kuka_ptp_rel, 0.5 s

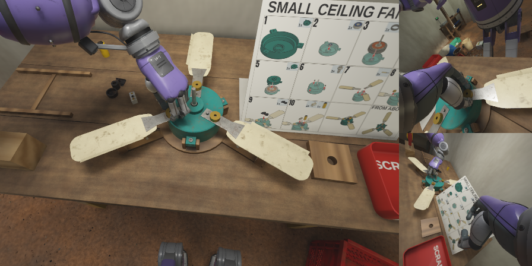R joints 96 104 -45 106 123 -80 -33, 364 -415 323, 0 0 -100, 74 67 0, 16, tips 17 25 106, 17 69 108, 6 44 74, -10 40 66. L joints 120 44 -107 100 126 -66 -84, 418 103 95, 1 0 -100, 60 80 1, 23, tips 15 -28 125, 24 -66 126, 6 -66 126, -10 -40 66. Torso joints 408. Base. Head 6 61. Camera 159 7 470, 48 5 -88, 10 -100 0

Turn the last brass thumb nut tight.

R: GRIP(16.1)
L: PTP_REL {A1 -0.26, A2 -3.01, A3 0.29, A4 -3.22, A5 1.00, A6 -5.30, A7 -6.83}
L: GRIP(3.2)
L: SET_thumb({thumb_x 1.7, thumb_y -11.1, thumb_z -3.9})
L: SET_index({index_x -0.4, index_y 5.4, index_z -2.6})
L: SET_middle({middle_x 0.0, middle_y 5.4, middle_z -3.6})
L: SET_ring({ring_x 0.0, ring_y 0.0, ring_z -3.1})
